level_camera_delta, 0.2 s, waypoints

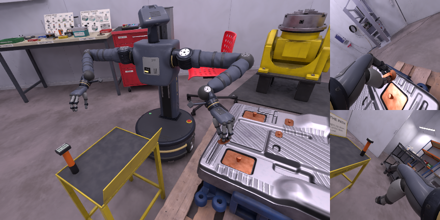R -557 519 891, -8 91 -40, -24 -41 -88, 78, tips 15 0 124, 23 93 126, 6 93 125, -10 40 66, -22 39 60. L 221 536 575, 15 94 -30, -41 33 85, 7, tips 14 -32 124, 24 -54 126, 6 -55 125, -10 -43 56, -22 -42 51. Base. Camera 1174, -4 54 84, 100 8 0

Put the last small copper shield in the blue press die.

R500500500 L551513513501491501493t502487496i498508497m500506497r499500501l501501501 B500500500
